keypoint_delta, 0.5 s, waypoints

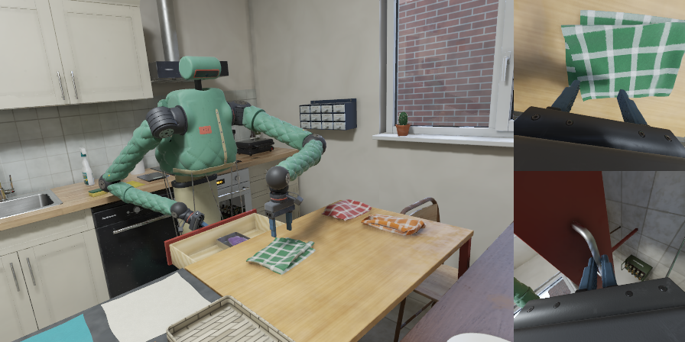R -286 659 1544, 81 52 -29, -37 82 44, 10. L 52 508 1151, 0 100 1, -78 1 -63, 69. Base. Camera 707, -2 23 97, 100 8 0

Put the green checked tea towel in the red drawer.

R500500500496508504503492496 L500477469501500478499501519 B500500500
